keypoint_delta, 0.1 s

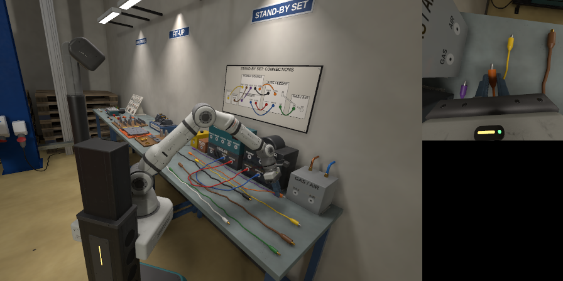R 382 534 847, 37 89 -28, -60 -1 -80, 18. Base. Camera 616, 2 31 95, 100 -7 0

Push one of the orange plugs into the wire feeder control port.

R479479511498498502524499527 B500500500
